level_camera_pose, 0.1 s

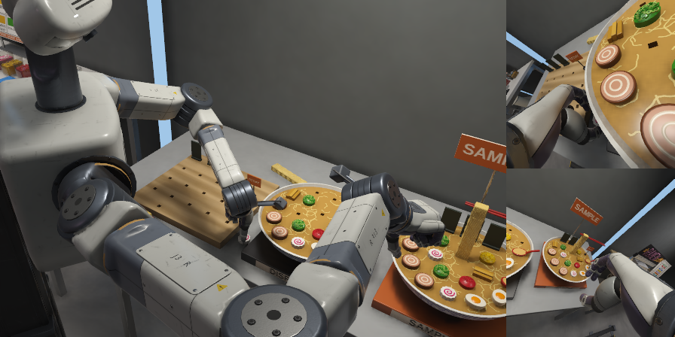R 308 577 614, 18 98 11, 85 -21 49, 35, tips 15 22 125, 24 71 125, 7 71 125, -10 40 66, -22 39 60. L 5 859 954, -1 100 0, 0 0 -100, 39, tips 15 -20 125, 24 -74 125, 6 -74 125, -10 -41 66, -21 -39 59. Base. Camera 888, 2 56 83, 100 -3 0
R577644403518598511585479549035t500500500i500500500m500500500r500500500l500500500 L501715489499600500500500400039t500500500i500500500m500500500r500500500l500500500 B500500500

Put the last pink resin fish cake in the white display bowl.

Ri500499500 L501719489499600499500499400042t500502500i500499500m500499500l499500499
